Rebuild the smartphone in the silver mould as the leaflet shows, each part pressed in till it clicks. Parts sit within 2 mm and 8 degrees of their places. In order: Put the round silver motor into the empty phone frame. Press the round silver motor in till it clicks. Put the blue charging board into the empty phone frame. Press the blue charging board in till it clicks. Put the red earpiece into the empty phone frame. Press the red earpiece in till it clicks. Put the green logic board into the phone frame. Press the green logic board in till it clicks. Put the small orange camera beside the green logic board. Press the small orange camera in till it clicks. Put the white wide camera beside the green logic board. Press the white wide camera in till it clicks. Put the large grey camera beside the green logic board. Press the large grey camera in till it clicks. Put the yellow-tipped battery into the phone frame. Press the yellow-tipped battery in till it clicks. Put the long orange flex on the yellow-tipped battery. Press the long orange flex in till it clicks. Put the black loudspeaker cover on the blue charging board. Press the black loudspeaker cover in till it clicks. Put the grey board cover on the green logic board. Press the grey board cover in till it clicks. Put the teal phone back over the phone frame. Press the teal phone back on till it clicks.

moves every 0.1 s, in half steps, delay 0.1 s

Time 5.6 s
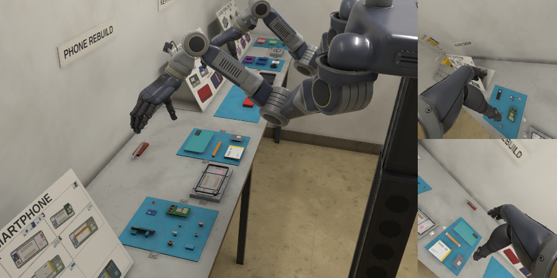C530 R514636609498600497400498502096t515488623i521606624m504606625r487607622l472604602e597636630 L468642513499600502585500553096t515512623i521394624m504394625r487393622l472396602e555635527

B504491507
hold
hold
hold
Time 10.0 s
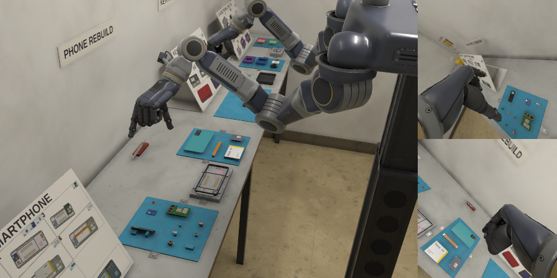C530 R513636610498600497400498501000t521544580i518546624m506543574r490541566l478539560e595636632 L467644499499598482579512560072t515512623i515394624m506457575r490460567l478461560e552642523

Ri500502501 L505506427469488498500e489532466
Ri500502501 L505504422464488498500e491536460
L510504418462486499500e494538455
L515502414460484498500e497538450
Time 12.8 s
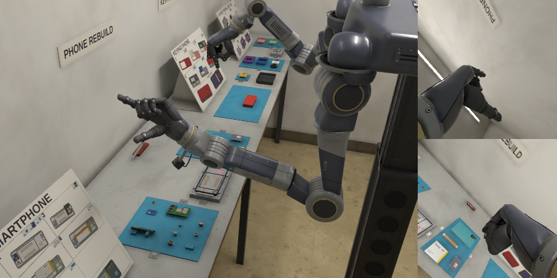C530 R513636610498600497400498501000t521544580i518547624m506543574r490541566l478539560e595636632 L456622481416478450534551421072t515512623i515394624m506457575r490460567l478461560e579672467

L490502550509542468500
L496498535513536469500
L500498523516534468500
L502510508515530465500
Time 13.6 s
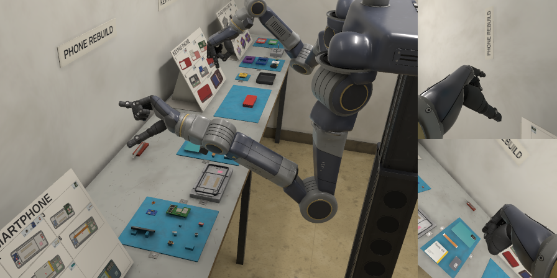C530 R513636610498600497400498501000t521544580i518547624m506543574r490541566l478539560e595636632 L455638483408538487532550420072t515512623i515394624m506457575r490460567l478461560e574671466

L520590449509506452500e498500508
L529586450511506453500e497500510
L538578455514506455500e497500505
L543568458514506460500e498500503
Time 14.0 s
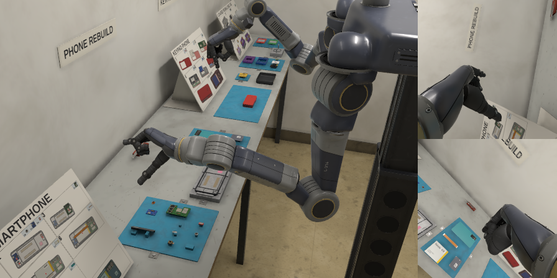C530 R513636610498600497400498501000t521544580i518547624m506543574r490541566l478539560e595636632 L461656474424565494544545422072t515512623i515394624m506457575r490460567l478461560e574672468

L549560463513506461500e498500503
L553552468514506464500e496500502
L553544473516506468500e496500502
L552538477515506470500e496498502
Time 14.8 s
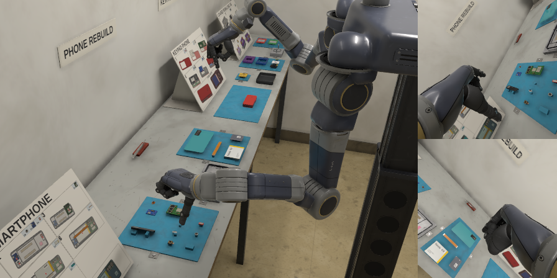C530 R513636610498600497400498501000t521544580i518547624m506543574r490541566l478539560e595636632 L485675464461590517555538426072t515512623i515394624m506457575r490460567l478461560e575672469

L541512489512504484500
L535508490511504485500
L532506493508504486500
L526504494506504490500
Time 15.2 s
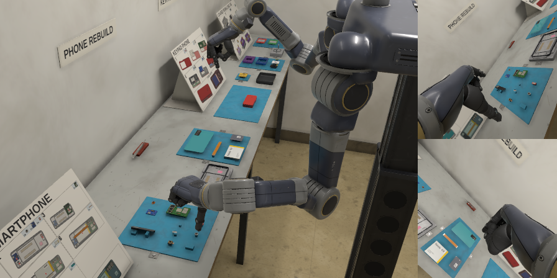C530 R513636610498600498400498501000t521544580i518547624m506543574r490541566l478539560e595636632 L494678463473593526558537427072t515512623i515394624m506457575r490460567l478461560e575672469

L521504496506502494500
L515502497505502496500
L511502497503502495500
hold
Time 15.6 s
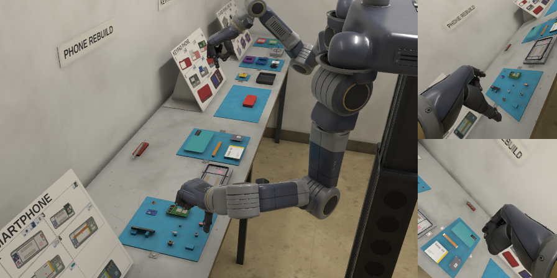C530 R513636610498600498400498501000t521544580i518547624m506543574r490541566l478539560e595636632 L497678462477593529558537428072t515512623i515394624m506457575r490460567l478461560e575672469

hold
hold
L503498499
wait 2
R500496500498496503500e497508494
R500492500499492506500e495520485
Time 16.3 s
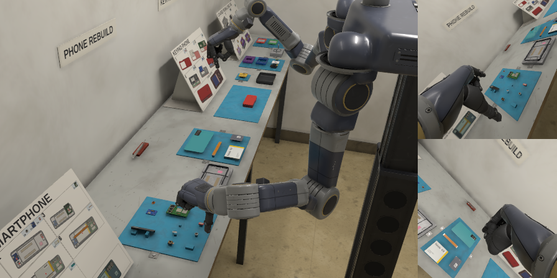C530 R513636610497600497400497500000t521544580i518547624m506543574r490541566l478539560e595637631 L497678462477593529558537428072t515512623i515394624m506457575r490460567l478461560e574672469

R499490502497490510500e491528479
R500490504496488511500e489534471
R502492508495488513500e489542464
R504498514496486516500e490546457
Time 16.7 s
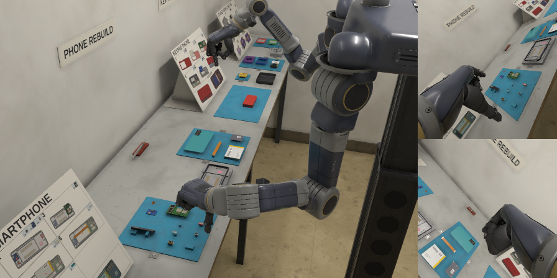C530 R512634611489599493401488491000t521544580i518547624m506543574r490541566l478539560e593645625 L497678462477593529558537428072t515512623i515394624m506457575r490460567l478461560e575671469

R508504518496486519500e490550448
R514512524496486519500e493552440
R519524527497488517500e496550435
R527538529497490517500e499548430
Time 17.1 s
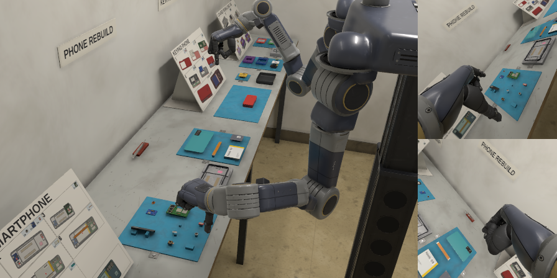C530 R514636616477597489405476482000t521544580i518547624m506543574r490541566l478539560e591656612 L497678462477593529558537428072t515512623i515394624m506457575r490460567l478461560e574671469

R533550531498492515500e505546427
R541560528499494513500e508540426
R548570525500496512500e511534428
R553576521502496508500e515530430
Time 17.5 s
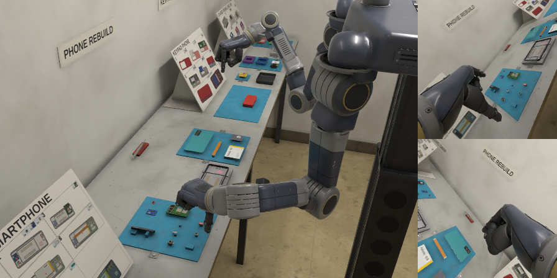C530 R522650623466593486410464478000t521544580i518547624m506543574r490541566l478539560e593666595 L497678462477593529558537428072t515512623i515394624m506457575r490460567l478461560e575671469

R557578517503498506500e516524436
R559578511e520518440
R560572504504500500500e521512447
R556564502e520510454
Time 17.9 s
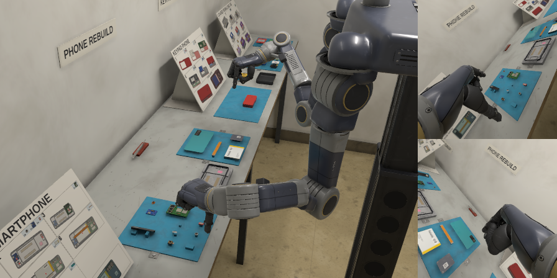C530 R535667626463592488411461476000t521544580i518547624m506543574r490541566l478539560e598670581 L497678462477593529558537428072t515512623i515394624m506457575r490460567l478461560e574671469

R551554499503500499500e516506463
R543542497503500499500e514504471
R532530497504500498500e509502480
R517518498
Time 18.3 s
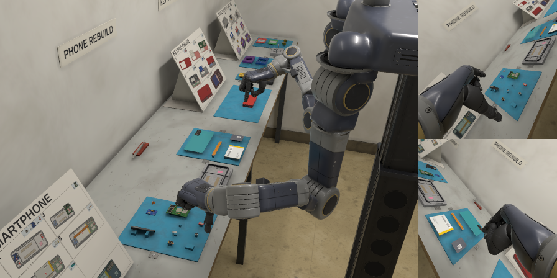C530 R544677626463592489411462475000t521544580i518547624m506543574r490541566l478539560e601671574 L497678462477593529558537428072t515512623i515394624m506457575r490460567l478461560e574671469

R507506500
hold
hold
hold
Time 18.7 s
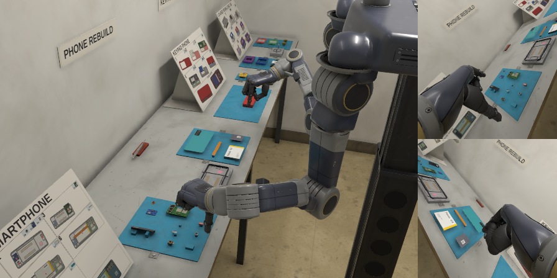C530 R545678626464593490411463475000t521544580i518547624m506543574r490541566l478539560e601671574 L497678462477593529558537428072t515512623i515394624m506457575r490460567l478461560e574671469

hold
R504498498
R504496498
hold
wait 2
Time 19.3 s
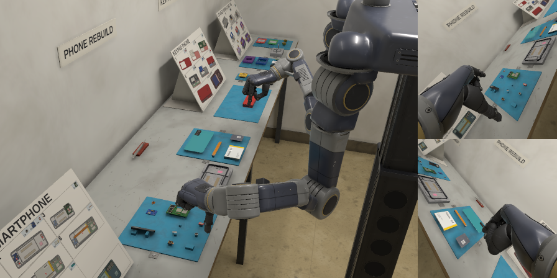C530 R545678625464593490411463475000t521544580i518547624m506543574r490541566l478539560e601671574 L497678462477593529558537428072t515512623i515394624m506457575r490460567l478461560e574671469

R494500483498494503500 L500512507497512498500t500493502i500507502
R485502462497488510500 L500526516493524496500t500488502i500511502
R476510438496482516500 L499544530488540493500t500489501i500512501e468498495
R467518417493476521500 L500560539482556492500t500490499i500511495
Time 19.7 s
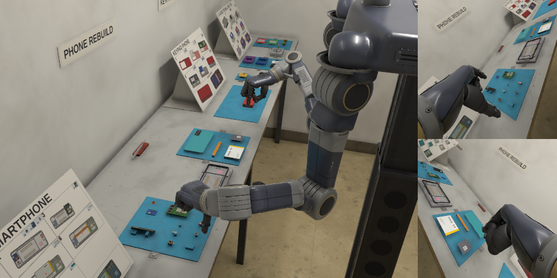C530 R541680615458589483418454467000t521544580i518547624m506543574r490541566l478539560e604671570 L497686467487596527540529413053t515500625i515408626m506457575r490460567l478461560e570671468

R461530406490472522500 L500568544479564493500t500492494i500510490
R461538406490470522500 L501568547477564496500t500490488i501512483
R460542408487470523500 L502562549476564498500t501489484i501511487
R460544408485472522500 L504554546477560500500t501490487i501510493
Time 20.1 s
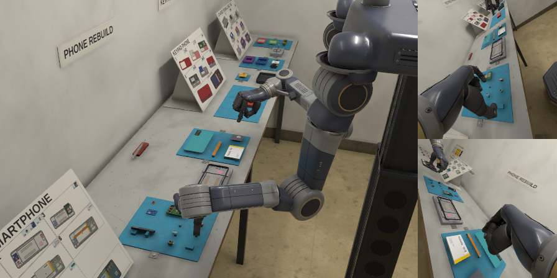C530 R531688593449579465436438455000t521544580i518547624m506543574r490541566l478539560e611671563 L498701477501599512493512401031t516486611i516424608m506457575r490460567l478461560e562670467

R462542409485474519500 L504544537482548503500t501487493i501510498
R465538416486474517500 L504534525489534503500i501512500
R474528437489480515500 L502524513495518501500t501489499i501505500
R483518458492488509500 L501514503i501504500
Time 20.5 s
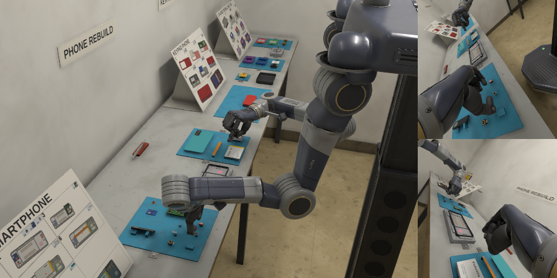C530 R523695576448568449452427452000t521544580i518547624m506543574r490541566l478539560e613671564 L498709482501600504471504404012t517473606i518435608m506457575r490460567l478461560e559669467

R493508480495494504500 L503506499i500502500
R500502496 Lt499505500i500503499m500500499r500500499
Lt500497498i501510496m500500497r500500498l501500498
Lt500498500i500501500m499500500r500499500l501500500
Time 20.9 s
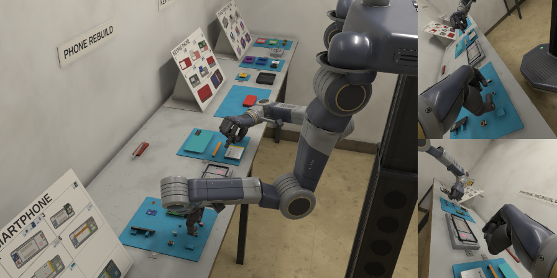C530 R523696574448567447453426452000t521544580i518547624m506543574r490541566l478539560e612671565 L498709481501600504471504404007t517471605i519442606m506457573r490460565l479461559e559669467

Lt501494498i501504498m500500499r500499499l500500499
Lt500500501i499495502m500500501r500500501l500500501
Lm500500501
hold
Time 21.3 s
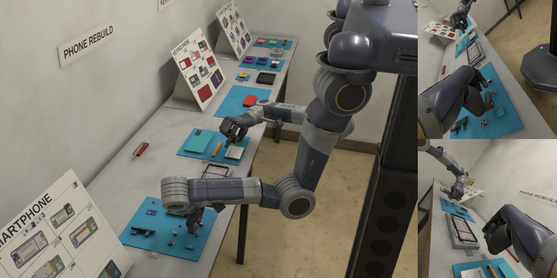C530 R523696574449567447453426452000t521544580i518547624m506543574r490541566l478539560e612671565 L498709481501600504472504404007t517469606i518437608m506457574r490460566l479461560e559669467

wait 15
L503498499
hold
hold
L502504501
L502512501
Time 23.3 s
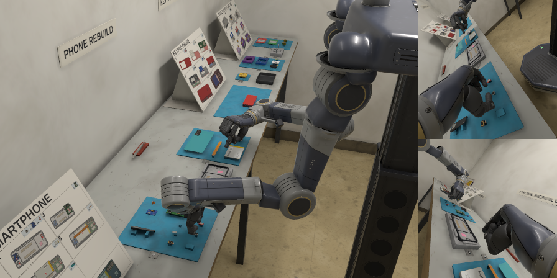C530 R523696574448567447453426452000t521544580i518547624m506543574r490541566l478539560e612671565 L498710481501600504472504404008t517469606i518437608m506457574r490460566l479461560e560669467

L502520501
L500524500
L503522499
L503518499
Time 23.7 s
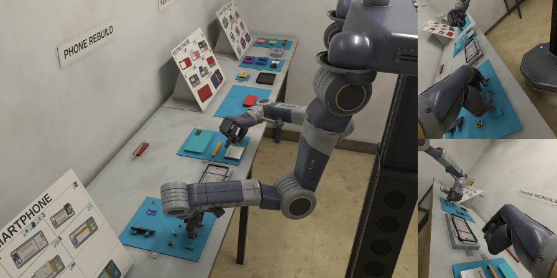C530 R523696574448567447453426452000t521544580i518547624m506543574r490541566l478539560e612671565 L498714482501600504472504404008t517469606i518437608m506457574r490460566l479461560e560669467

L503512499
L500506500
hold
hold
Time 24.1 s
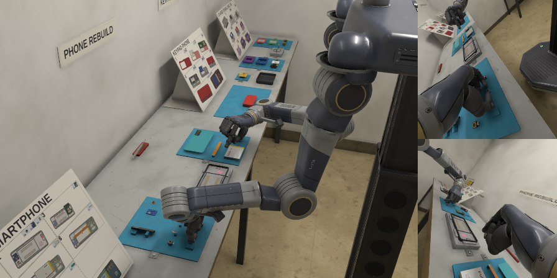C530 R523696574448567447453426452000t521544580i518547624m506543574r490541566l478539560e612671565 L498716482501600504472504404008t517469606i518437608m506457574r490460566l479461560e560669467

hold
Lt500495500i500505500
hold
Li501505500
L503500499i501505500
Lt500499500i501505500
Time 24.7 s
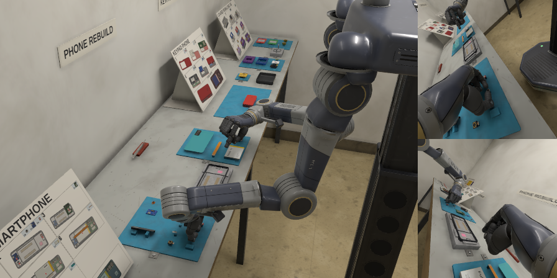C530 R523696574448567447453426452000t521544580i518547624m506543574r490541566l478539560e612671565 L498716482501600504472504404000t517465606i518442608m506457574r490460566l479461560e560669467

Lt500499500i500505500
Lt500502499i500501499
Lt500500499i500501499m500500498r500500498l500500499
Lt500498499i500502499r500500497l500500498
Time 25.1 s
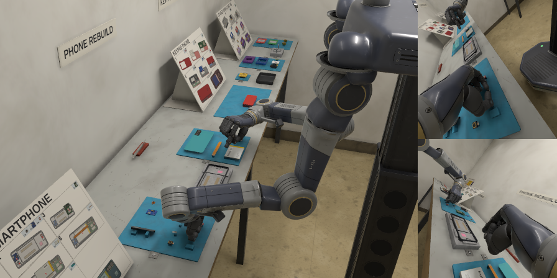C530 R523696575448567447453426452000t521544580i518547624m506543574r490541566l478539560e612671565 L498716482501600504472504404000t517466606i519445608m506457574r490460566l479461560e560669467

Lm500500497l500500497
Lr500499498
Lm500500498
hold
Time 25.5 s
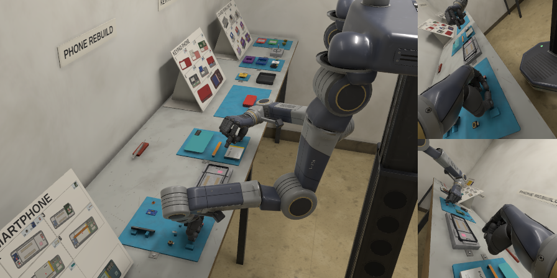C530 R523696574448567447453426452000t521544580i518547624m506543574r490541566l478539560e612671565 L498716481501600504472504404000t517465606i519445608m506457570r490459563l479461557e560669467

L502498501
L502494501
L502486501
L503478502
L507470516
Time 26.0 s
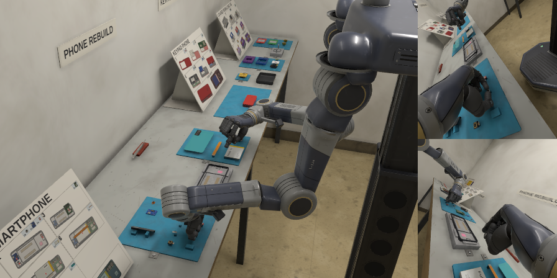C530 R523696574448567447453426452000t521544580i518547624m506543574r490541566l478539560e612671565 L498714482501600504472504404000t517465606i519445608m506457570r490459563l479461557e560670467

L511466536
L519472564
L526482587
L531490603
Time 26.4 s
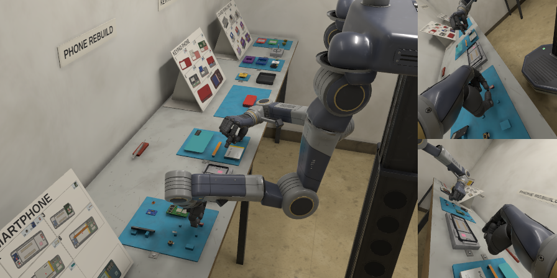C530 R523696574449567447453426452000t521544580i518547624m506543574r490541566l478539560e612671565 L501708492501600504472504404000t517465606i519445608m506457570r490459563l479461557e564670469

L533496611500500500500
L532500608
L531504603
L526510587
